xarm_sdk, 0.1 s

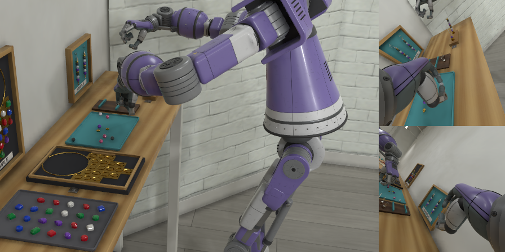R 614 -134 155, 26 62 -74, 30 68 67, 8, tips 17 31 106, 18 64 108, 6 43 74, -10 40 66. L 431 189 47, 0 0 -100, -65 76 0, 1, tips 18 -35 106, 18 -58 108, 6 -44 68, -10 -41 61. Base. Camera -265 1495 729, 32 -84 -44, -93 -37 4
right.set_servo_cartesian([613.9, -134.2, 155.3, 138.1, -0.3, 156.7])
right.set_gripper_position(69)
right.move_thumb(17.4, 30.8, 106.2)
right.move_index(17.8, 63.9, 108.0)
right.move_middle(6.2, 43.2, 74.3)
right.move_ring(-10.0, 40.3, 66.0)
left.set_servo_cartesian([431.2, 189.2, 47.2, -179.9, -0.1, -139.3])
left.set_gripper_position(12)
left.move_thumb(17.7, -34.7, 106.2)
left.move_index(18.4, -57.9, 107.5)
left.move_middle(6.4, -44.2, 67.9)
left.move_ring(-9.8, -41.4, 60.6)
base.move(0.0, 0.0, 0.0)

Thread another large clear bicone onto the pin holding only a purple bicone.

right.set_servo_cartesian([613.7, -134.2, 155.2, 138.1, -0.3, 156.7])
right.set_gripper_position(71)
right.move_thumb(17.4, 30.0, 105.9)
right.move_index(17.7, 63.8, 108.0)
right.move_middle(6.1, 43.3, 74.5)
right.move_ring(-9.9, 40.1, 66.6)
left.set_servo_cartesian([439.3, 145.1, 65.2, -179.9, -0.1, -130.3])
left.set_gripper_position(2)
left.move_thumb(17.8, -36.3, 105.7)
left.move_index(18.4, -56.7, 107.0)
left.move_middle(6.4, -44.2, 67.8)
left.move_ring(-9.8, -41.2, 61.1)
